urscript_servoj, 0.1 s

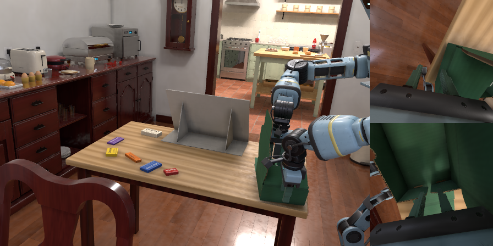R joints 102 17 -108 88 81 -69 -10, 480 -61 78, 1 0 -100, 99 -12 1, 31. L joints 103 41 -112 87 98 -56 36, 511 218 72, -3 -22 -98, -10 -97 22, 44. Torso joints 459. Base. Camera 846 1183 619, 1 -95 -32, -100 -3 5
servoj([1.7717, 0.3051, -1.8896, 1.5313, 1.4221, -1.2027, -0.1717]) # right
rq_move(184) # right
servoj([1.8043, 0.7078, -1.9593, 1.5142, 1.7046, -0.9688, 0.6363]) # left
rq_move(152) # left
set_torso([0.459])
set_base([0.000, 0.000, 0.0000])

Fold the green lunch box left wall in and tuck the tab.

servoj([1.7476, 0.2979, -1.8952, 1.5002, 1.4333, -1.1918, -0.1984]) # right
rq_move(183) # right
servoj([1.7529, 0.7435, -1.8889, 1.4921, 1.8674, -0.9144, 0.4816]) # left
rq_move(151) # left
set_torso([0.460])
set_base([0.000, 0.000, 0.0003])
